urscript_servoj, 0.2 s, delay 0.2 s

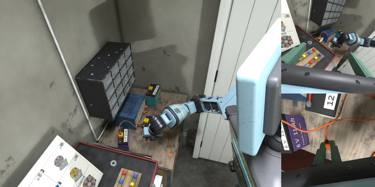R joints 42 48 -37 111 33 -94 -61, 470 -351 101, 30 -20 -93, -95 -18 -27, 13. L joints 67 44 -36 114 -78 54 -20, 480 87 414, 23 -93 -28, -96 -27 12, 110. Torso joints 481. Base. Camera 397 331 1077, 10 -75 -66, -99 -5 -9
servoj([0.7313, 0.8377, -0.6371, 1.9351, 0.5815, -1.6320, -1.0626]) # right
rq_move(225) # right
servoj([1.1628, 0.7670, -0.6239, 1.9832, -1.3586, 0.9338, -0.3445]) # left
rq_move(0) # left
set_torso([0.481])
set_base([0.000, 0.000, 0.0000])

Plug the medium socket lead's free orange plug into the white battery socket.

servoj([0.7792, 0.8974, -0.7500, 2.0120, 0.3978, -1.6688, -1.1686]) # right
rq_move(255) # right
